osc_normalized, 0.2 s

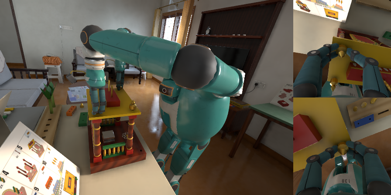R 380 -120 292, 0 0 -100, -34 -94 0, 18, tips 0 -18 145, 12 17 146, -12 17 146. L 515 114 293, 0 0 -100, 17 -98 0, 18, tips 0 18 145, 12 -16 146, -12 -17 146. Base. Camera 541 579 539, -40 -83 -38, -92 38 12

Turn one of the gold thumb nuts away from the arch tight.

[-0.001, 0.000, -0.001, -0.003, -0.003, -0.654, 0.95, 0.000, 0.000, 0.000, 0.000, 0.000, 0.000, 0.000, 0.000, 0.000, -0.002, 0.004, 0.000, 0.002, -0.001, -0.684, 0.96, 0.000, 0.000, 0.000, 0.000, 0.000, 0.000, 0.000, 0.000, 0.000, 0.000, 0.000, 0.000]
